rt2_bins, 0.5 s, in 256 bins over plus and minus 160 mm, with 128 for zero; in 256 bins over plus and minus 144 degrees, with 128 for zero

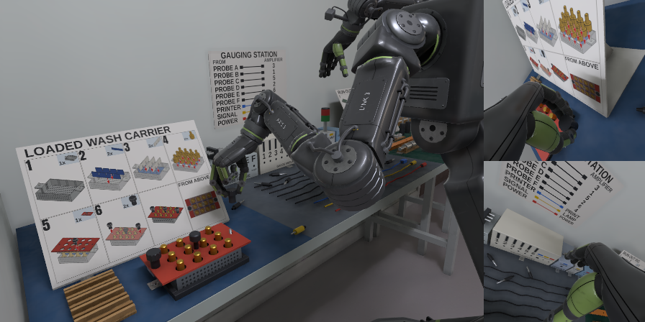R 424 51 363, 0 0 -100, 100 0 0, 96, tips 15 -12 123, 21 106 124, 4 106 125, -13 107 122, -28 104 102. L 223 516 110, -4 1 -100, -22 -98 0, 20, tips 15 -29 124, 24 -63 125, 6 -65 125, -10 -42 56, -22 -42 51. Base. Camera -444 750 394, 89 -36 -29, -39 -92 -6

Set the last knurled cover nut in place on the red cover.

0 127 128 128 128 128 128 0 128 128 128 128 128 128 128 128 128 128 128 128 128 128 128 66 159 121 128 126 138 241 128 128 128 128 128 128 128 128 128 128 128 128 128 128 128 128 128 128
